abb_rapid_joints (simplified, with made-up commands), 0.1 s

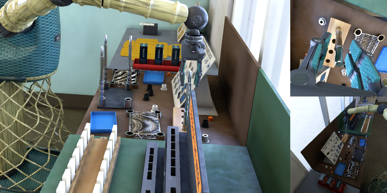R joints 122 36 41 62 -54 -79 -91, 926 -455 253, 0 0 -100, -98 -19 0, 40. Torso joints 604. Base. Camera 1044 -1877 753, -18 91 -38, 98 21 5
MoveAbsJ [121.6,36.4,40.6,61.5,-53.6,-79.2,-90.6], v10, fine, tool0;
g_MoveTo 40.4;
Set_torso [603.9];
Set_base [0.0,0.0,0.0];

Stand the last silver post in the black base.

MoveAbsJ [120.7,36.8,39.9,62.7,-53.7,-77.0,-90.2], v200, fine, tool0;
Set_base [0.1,0.0,0.0];
